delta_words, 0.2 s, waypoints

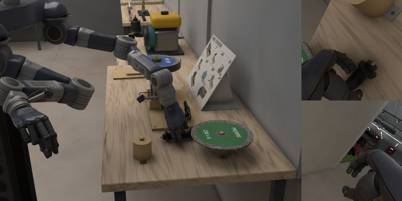R -271 488 817, 36 82 -44, 51 -57 -64, 26, tips 15 26 124, 24 68 125, 7 68 125, -10 40 66, -21 39 59. L 90 709 1303, 26 89 38, -16 -35 92, 44, tips 15 -18 124, 24 -76 125, 6 -76 125, -10 -40 66, -21 -39 60. Base. Camera 738, -1 39 92, 100 2 0

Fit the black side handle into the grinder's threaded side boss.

R right 0 close 1t500500499m500499500r500500500l501500499 L right 1 down 5 away 2 tipaway 0 close 7t500497500i500505500m500505500r500500500l500500500 B500500500
